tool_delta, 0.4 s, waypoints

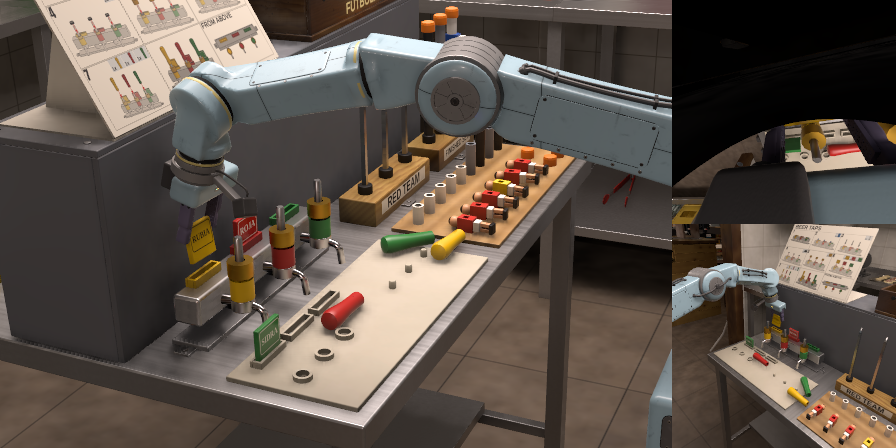R -225 585 1365, -25 96 8, 45 4 89, 55. Base. Camera 741, -2 39 92, 100 4 0

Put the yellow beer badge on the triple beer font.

R499500504501500500493 B500500500
